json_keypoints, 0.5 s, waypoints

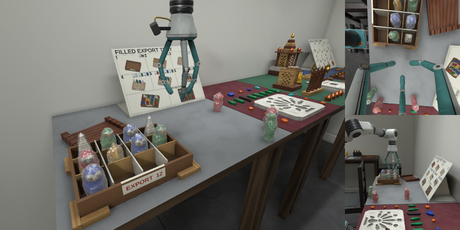R 615 -99 163, 0 0 -100, 89 -46 0, 48, tips 0 -30 200, 26 15 199, -26 15 200. Base. Camera 211 219 320, 74 -53 -41, -58 -81 -1
{"arm": {"points": [614.9, -98.3, 283.2, 584.9, -83.0, 163.2, 644.7, -114.4, 163.3], "thumb": [0.0, -30.1, 199.7], "index": [26.3, 14.8, 199.2], "middle": [-26.2, 15.1, 199.5]}, "base": [0.0, 0.0, 0.000]}

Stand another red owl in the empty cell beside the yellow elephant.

{"arm": {"points": [677.8, -301.5, 280.9, 657.5, -275.7, 160.8, 698.2, -328.0, 161.0], "thumb": [0.0, -29.7, 199.0], "index": [26.2, 14.3, 199.1], "middle": [-26.2, 15.2, 199.5]}, "base": [0.0, -0.1, 0.000]}
